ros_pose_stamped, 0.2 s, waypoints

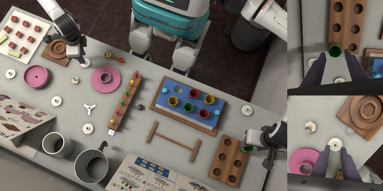R 361 -256 72, 0 0 -100, -89 -46 0, 28. L 444 505 120, 0 0 -100, 21 -98 0, 48. Base. Camera 718 198 1185, -26 -12 -96, -40 92 -1
right_pose: {position: {x: 0.3606, y: -0.2556, z: 0.0716}, orientation: {x: -0.854, y: 0.520, z: 0.000, w: 0.001}}
right_gripper: {position: 0.0275}
left_pose: {position: {x: 0.4440, y: 0.5045, z: 0.1203}, orientation: {x: -0.994, y: -0.108, z: 0.000, w: 0.002}}
left_gripper: {position: 0.0481}
base: {forward: 0.0000, left: 0.0000, turn_left: 0.000}

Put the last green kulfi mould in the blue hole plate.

right_pose: {position: {x: 0.3605, y: -0.2558, z: 0.0714}, orientation: {x: -0.854, y: 0.520, z: 0.001, w: 0.001}}
left_pose: {position: {x: 0.4440, y: 0.5045, z: 0.1013}, orientation: {x: -0.994, y: -0.108, z: 0.000, w: 0.002}}
base: {forward: 0.0000, left: 0.0001, turn_left: 0.000}
